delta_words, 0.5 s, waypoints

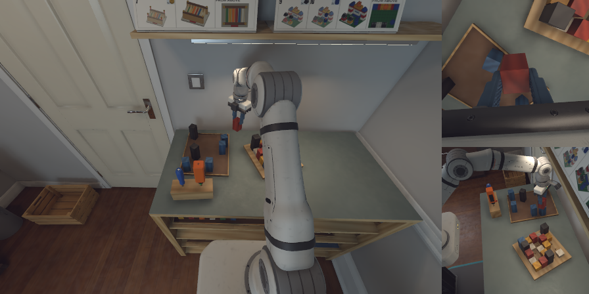R 89 533 705, -1 100 0, 71 0 -71, 36. Base. Camera 755, 0 72 69, 100 0 0

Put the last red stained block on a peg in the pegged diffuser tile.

R right 206 down 4 away 19 cw 26 close 8 B500500500
